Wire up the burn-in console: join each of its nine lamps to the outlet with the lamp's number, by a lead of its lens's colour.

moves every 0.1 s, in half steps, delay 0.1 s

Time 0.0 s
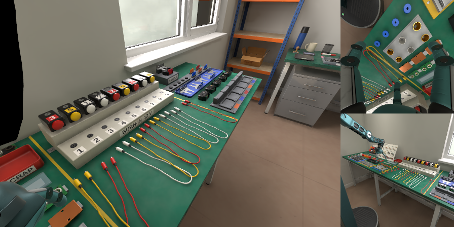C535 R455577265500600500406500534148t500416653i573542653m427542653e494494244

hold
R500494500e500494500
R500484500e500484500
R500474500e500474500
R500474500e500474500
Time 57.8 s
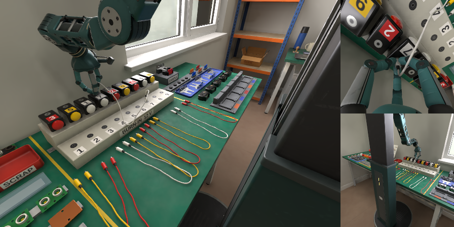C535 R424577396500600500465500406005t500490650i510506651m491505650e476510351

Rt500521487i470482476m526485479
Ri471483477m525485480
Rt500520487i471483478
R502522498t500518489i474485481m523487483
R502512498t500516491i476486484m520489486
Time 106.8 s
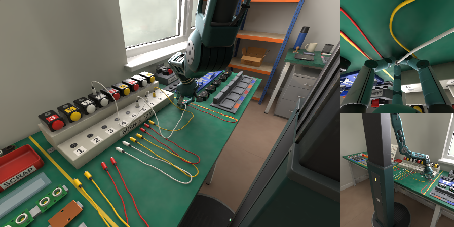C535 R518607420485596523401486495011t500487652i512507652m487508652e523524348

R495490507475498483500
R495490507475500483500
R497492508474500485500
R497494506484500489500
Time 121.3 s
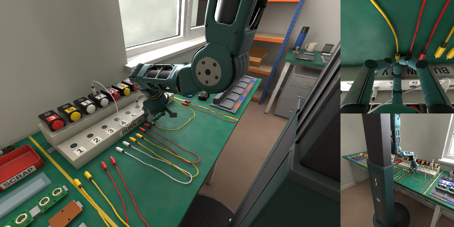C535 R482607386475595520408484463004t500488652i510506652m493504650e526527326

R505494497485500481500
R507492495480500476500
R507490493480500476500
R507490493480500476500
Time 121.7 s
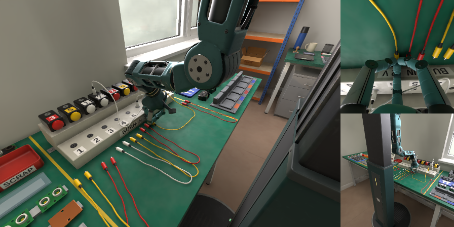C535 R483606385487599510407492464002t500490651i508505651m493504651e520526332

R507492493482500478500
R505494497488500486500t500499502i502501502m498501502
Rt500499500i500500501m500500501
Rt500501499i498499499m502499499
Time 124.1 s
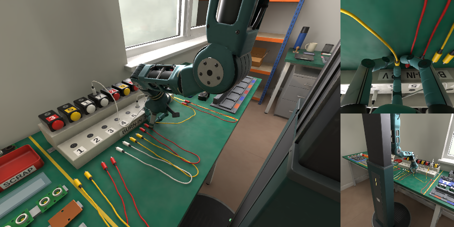C535 R485608384478596517409486462018t500483652i514508652m484509652e527527326

R495502503503500505500t500504500i496498500
R495500503505500507500t500502499i497498498m503498499
Ri496498497m505497498
R498498502t500503498i495497497
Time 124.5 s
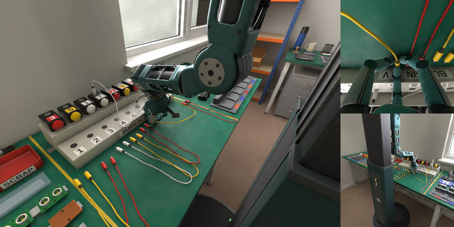C535 R484608385475595520409484461014t500486653i512507653m485509652e528527325

R500494500494500491500m504498499
R502492498485500481500
R500490498480500476500
R500490498480500476500
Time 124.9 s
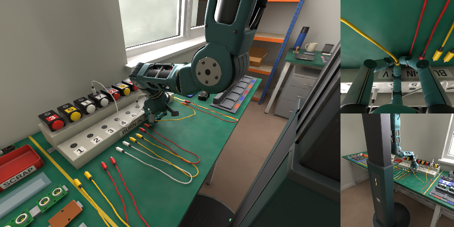C535 R484607384481597515408488462012t500486652i512507652m486508652e525527327

R502492498480500476500
R502492498482500476500
R502494498488500486500
R500496500495500493500
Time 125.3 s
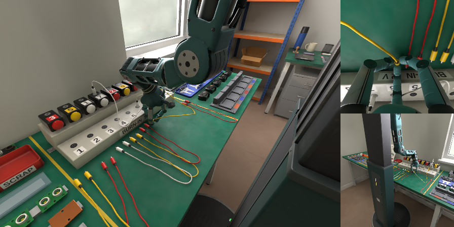C535 R485605384499600501407499463012t500486652i512507652m486508652e516525336

hold
hold
R500500500
R500496500
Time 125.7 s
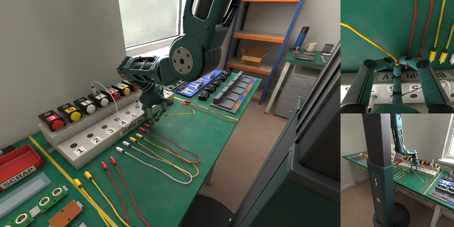C535 R485605384501600500407500463012t500486652i512507652m486508652e515525336

R500470500
R500442500
R500426500
R502424498500498502500
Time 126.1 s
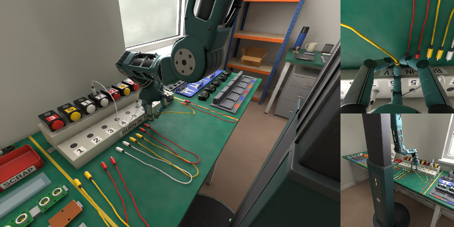C535 R485597384500600500407500463012t500486652i512507652m486508652e517526334

R502422500503494509500t500504499i495497498m503498499
R502430498506488513500i494497497m504498498
R502454498506490509500t500504498
hold
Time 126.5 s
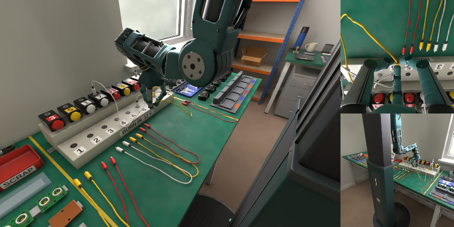C535 R485584384495600502409496459012t500486652i512507652m486508652e521527331

hold
R498502502i495497498m503498499
Rt500503499i496498498m502499499
hold
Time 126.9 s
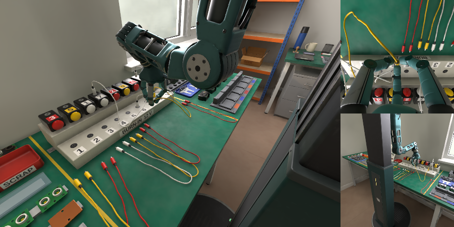C535 R485581384494600503410496457012t500486652i512507652m486508652e522527330

hold
B504500500
B514500500
B525500500
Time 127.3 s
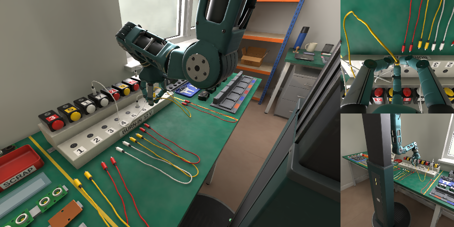C535 R485581384493600503410495457012t500486652i512507652m486508652e520527331

B528500500
B518500500
hold
hold
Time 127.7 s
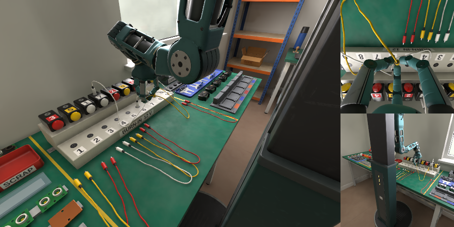C535 R477582390494600503410496457012t500486652i512507652m486508652e514527336

hold
hold
hold
hold
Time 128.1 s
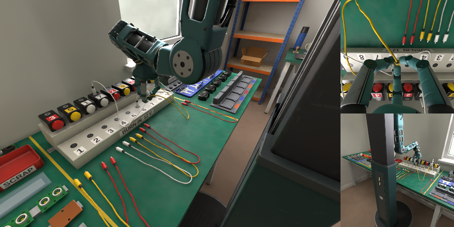C535 R479581388493600503410495457012t500486652i512507652m486508652e515527336

hold
hold
hold
hold
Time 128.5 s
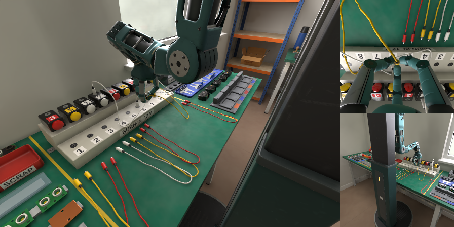C535 R477582389494600503410496457012t500486652i512507652m486508652e514527336

hold
hold
R531528496501488496500
R566548494501476492500
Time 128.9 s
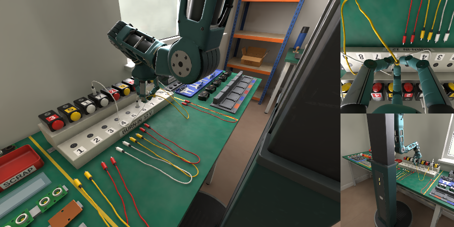C535 R478582389494600503410496457012t500486652i512507652m486508652e516527335

R585534513502470490500
R581500545504468491500i495497498m503498499
R569474569502470488500t500504498m504498498
R559460580502470488500
